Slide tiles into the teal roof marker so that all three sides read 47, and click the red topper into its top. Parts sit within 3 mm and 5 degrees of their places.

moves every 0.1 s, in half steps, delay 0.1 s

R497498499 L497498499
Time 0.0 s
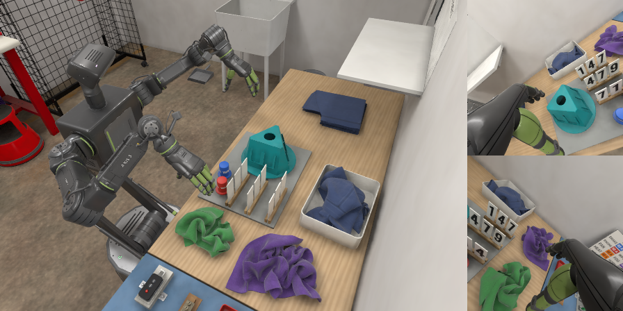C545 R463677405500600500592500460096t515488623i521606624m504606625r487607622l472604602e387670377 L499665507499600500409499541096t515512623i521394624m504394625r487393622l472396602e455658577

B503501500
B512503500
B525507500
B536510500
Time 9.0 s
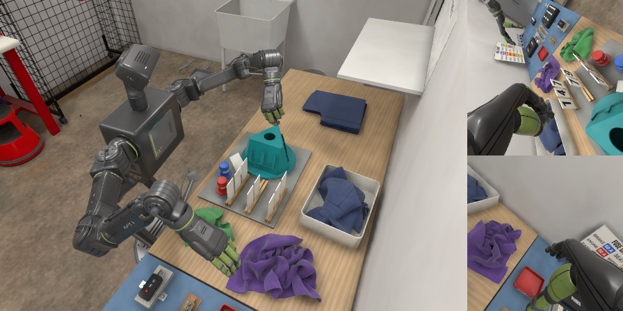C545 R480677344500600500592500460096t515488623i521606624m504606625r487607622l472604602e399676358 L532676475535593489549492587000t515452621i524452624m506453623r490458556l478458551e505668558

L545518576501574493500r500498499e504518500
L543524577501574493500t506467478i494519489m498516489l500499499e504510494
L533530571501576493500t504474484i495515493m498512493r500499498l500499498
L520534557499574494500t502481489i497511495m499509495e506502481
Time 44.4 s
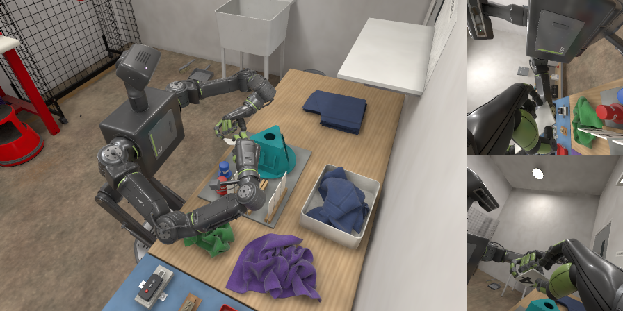C545 R494670438476550583516417554024t515528624i524567625m507566625r490540566l479539559e442707384 L487687459484574434596526506027t516481607i516424607m506455563r490457556l478458551e508682556

R493508521
R494506510
R496502504
hold
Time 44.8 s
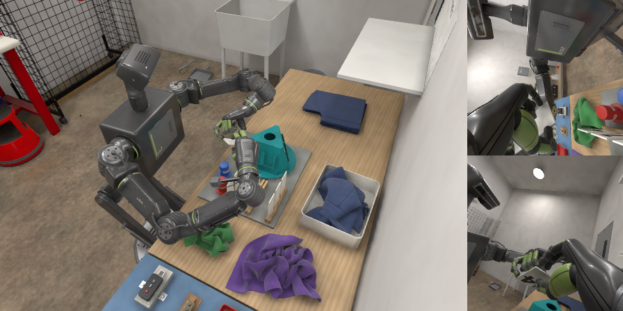C545 R493672440476550584516417554024t515528624i524567625m507566625r490540566l479539559e442709384 L487686459484574434596526506027t516481607i516424607m506455563r490457556l478458551e508682556

Rt500505500i500495500m500495500
hold
Rt500505500i500495500m500495500
Rt500504500i500495500m500494500 Lt499493498
Rt500504500i500495500m500495500
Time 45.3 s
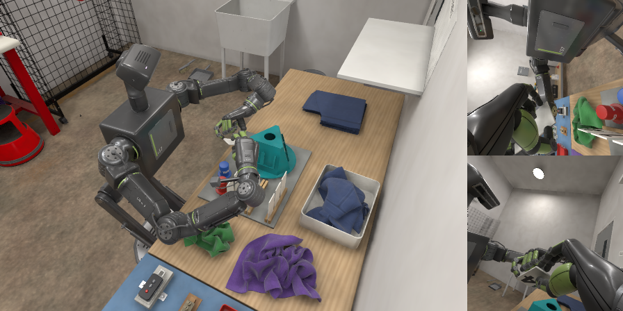C545 R493671440476550584516417554014t515533624i524561625m507561625r490540566l479539559e442709384 L487686459484574434596526506027t516481607i516424607m506455563r490457556l478458551e508682556

Rt500504500i500495500m500494500
Rt500504500i500494500m500494500
Rt500505500i500494500m500494500
Ri500494500
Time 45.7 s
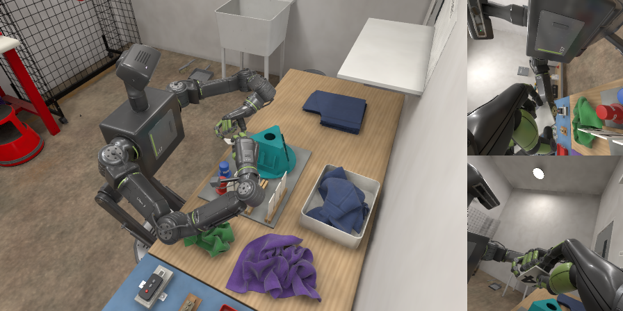C545 R493671440476550584516417554003t515537625i524555626m507554626r490540566l479539559e442709384 L487686459484574434596526506027t515481607i516424607m506455563r490457556l478458551e508682556

Rt500508497i499496498m499495497
Rt503526488i497488494m498488492r500501498l500501498
Rt506541475i495481489m498480487r500500497l501500497
R497498499t507544471i494478488m499478486l501501497
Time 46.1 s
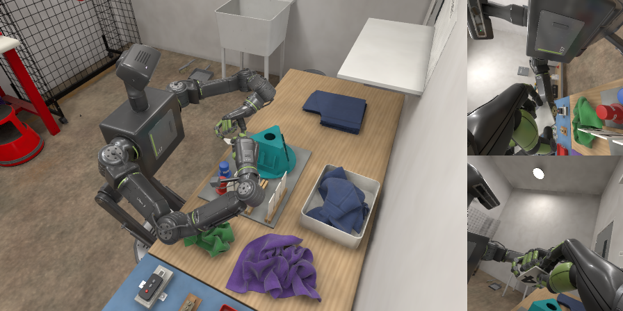C545 R493672440476550583516417554000t515539624i524552625m504552625r490540565l478539558e442709384 L487686459484574434596526506027t515481607i516424607m506455563r490457556l478458551e508682556

Ri494478488m500478486r500500497l501501498
Rm499478485r500500497l501501498
Ri494477487l500500498
Rr500500497l500500498
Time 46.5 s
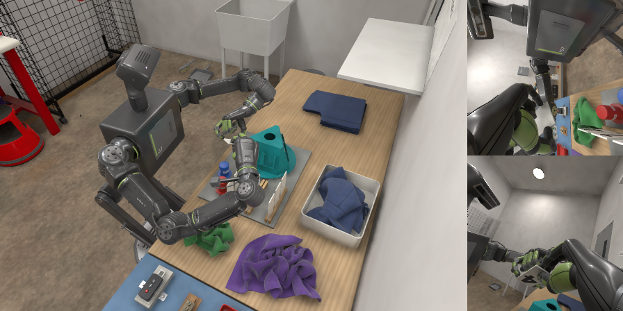C545 R493672440476550584516417554000t515541623i524552625m506552625r490540561l479540555e442709384 L487686459484574434596526506027t515481607i516424607m506455563r490457556l478458551e508682556

Lt500494499i501507498
Rr500501497l500501498 Lt500498500i500502500
Lt500501500i500499500
Lt500503501i499496502
Rr499501499l500501498 Lt499507506i499491508m500501502r500501502l500501501
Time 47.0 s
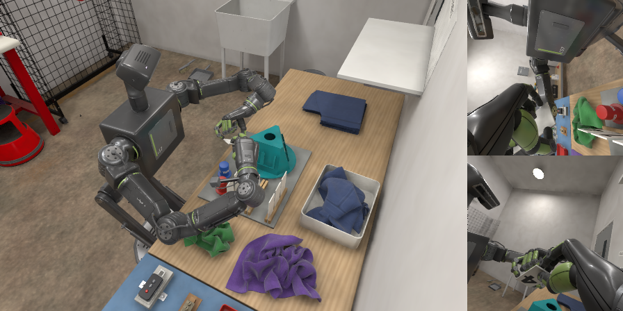C545 R493672440476550584516417554000t516541623i524552625m506552625r490541558l479541552e442709384 L487687459484574434596526506027t515481607i516424608m506455563r490457556l478458551e508682556

Lt499511511i499493510m500501506r500502504l501502503
Lt500508510i500494509m500502507r500503505l501502505
Rt506542473r500501499 Lm500501507r500501506
Lt500501502m500500506
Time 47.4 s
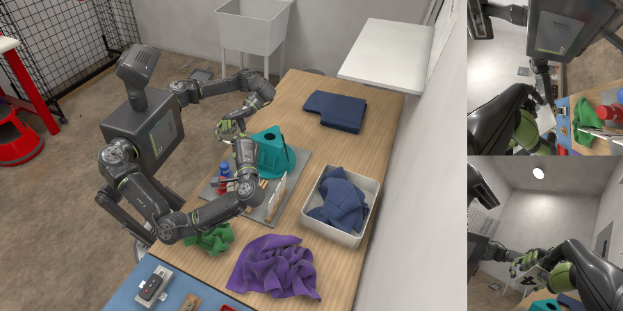C545 R493671440476550584516417554000t516541623i524552625m506552625r490542557l478542551e442709384 L487686459484574434596526506041t514492618i515415618m506457569r490459560l479461555e508682556

Lr500500504l500500502
L496498502
L500490509t501501499r500500502l500500502
L502478517
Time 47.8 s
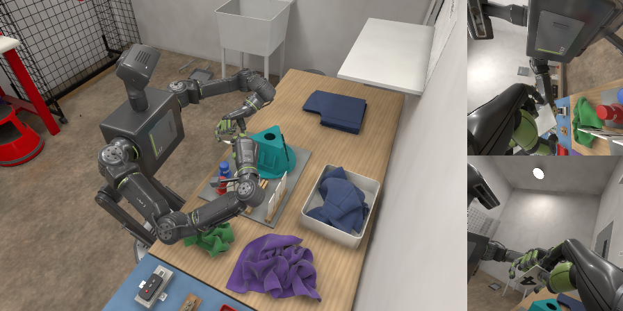C545 R493671440476550584516417554000t515541623i524552625m506552625r490542556l478542551e442709384 L487686459484574434596526506042t514492619i515414619m506457574r490460565l478461557e507682557

L503468528r500500501l500500502
L504462534
L505464531
L503474523e499500503
